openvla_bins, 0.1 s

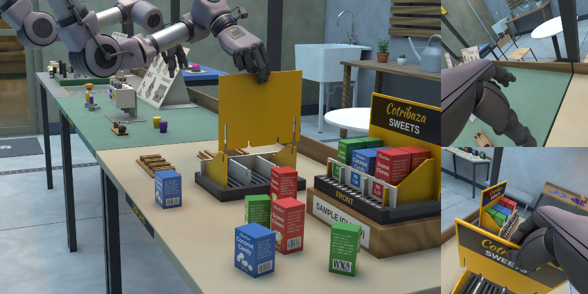R 95 -165 1328, 34 90 29, 46 11 -88, 0, tips 15 41 123, 21 55 124, 5 55 124, -12 43 56, -28 40 51. L -139 -253 1814, 19 91 36, -25 40 -88, 96, tips 15 12 123, 26 -105 124, 5 -106 125, -16 -106 122, -40 -102 103. Base. Camera 460, 1 -97 -25

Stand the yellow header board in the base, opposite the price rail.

128 128 128 128 128 128 0 128 128 128 128 128 128 128 128 128 128 128 128 128 128 128 128 128 128 128 128 128 255 128 128 128 128 128 128 128 128 128 128 128 128 128 128 128 128 128 128
